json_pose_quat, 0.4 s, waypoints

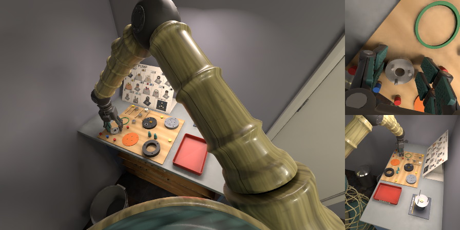R 740 205 915, 0 0 -100, -15 -99 0, 62. Base. Head -13 43. Camera 131 -19 1521, 71 -16 -68, -23 -97 0
{"arm": {"position": [0.740, 0.205, 0.915], "rotation": [0.001, 0.997, -0.078, -0.002], "gripper": 0.062}, "base": [0.000, 0.000, 0.000], "head": [-0.227, 0.749]}

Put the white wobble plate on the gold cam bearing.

{"arm": {"position": [0.740, 0.205, 0.911], "rotation": [0.000, 0.997, -0.077, -0.001]}}
